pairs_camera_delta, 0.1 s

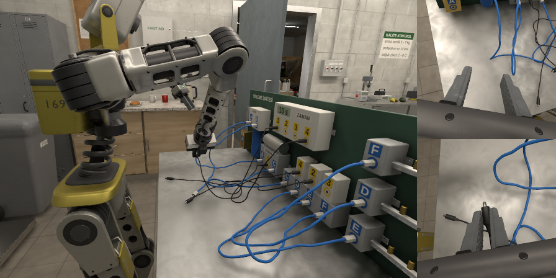R -51 62 897, -21 53 82, 95 -8 29, 11. L -89 -166 1107, 56 82 11, -22 27 -94, 44. Base. Camera 445, 1 -96 -29

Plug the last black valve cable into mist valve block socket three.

R: position x=+30 y=-29 z=-41 rotation rx=+0.1 ry=+9.5 rz=+3.3 grip=-11 | L: position x=+0 y=+0 z=+0 rotation rx=+0.1 ry=+0.0 rz=+0.0
